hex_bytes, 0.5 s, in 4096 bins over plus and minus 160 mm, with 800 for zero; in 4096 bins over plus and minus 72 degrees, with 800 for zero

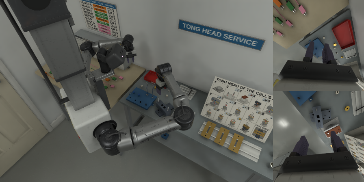R 97 973 880, 0 100 0, 84 0 55, 68. L -129 979 1213, 0 100 0, 99 0 17, 28. Base. Camera 1215, -6 74 67, 100 8 0

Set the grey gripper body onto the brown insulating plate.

7F87FA9E3800800800471800800800800800800B4C7FC7FE7FF
